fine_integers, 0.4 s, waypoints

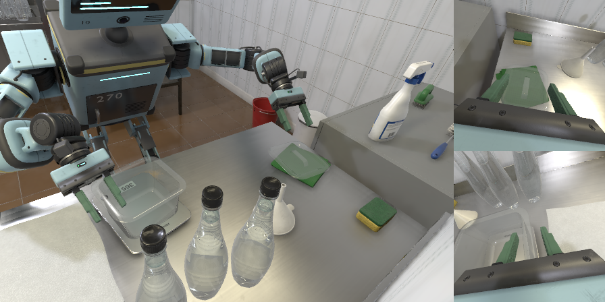R 659 -214 102, 80 19 -57, 18 -98 -8, 46. L 648 388 133, 82 -11 -57, -14 -99 -1, 80. Camera 1078 -260 566, -61 51 -61, 58 81 9
65851,-21388,10158,-26486,-1777,-13713,4588,64824,38807,13323,27244,-1931,14326,8000

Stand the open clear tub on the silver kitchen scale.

65437,-21535,12958,-26490,-1772,-13709,5988,64816,38818,13341,27242,-1926,14332,8000
